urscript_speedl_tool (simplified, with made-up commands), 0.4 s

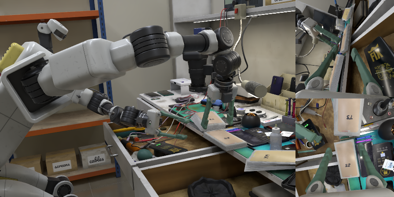R 239 359 1131, -9 94 33, 96 0 27, 93. L 114 387 1165, 87 14 -47, -20 98 -8, 48. Camera 409, -2 21 98, 100 8 0

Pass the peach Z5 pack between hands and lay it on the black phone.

right: speedl(in_tool([-0.019, 0.001, 0.016, 0.00, 0.00, 0.00]), a=5)
right: rq_move(64)
left: speedl(in_tool([-0.001, 0.000, 0.000, 0.00, 0.00, 0.00]), a=5)
left: rq_move(156)
